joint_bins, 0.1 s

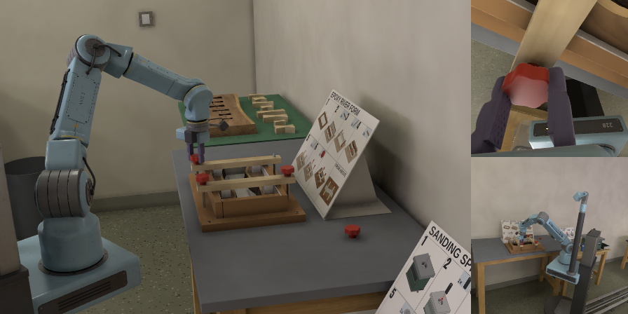R joints -49 45 -58 102 -117 -70 -12, 554 101 113, 0 0 -100, 10 -99 0, 32. Torso joints 501. Base. Camera -559 -1313 693, 63 71 -31, 74 -67 -5

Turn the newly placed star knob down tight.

123 131 120 130 135 124 164 81 128 128 128 128
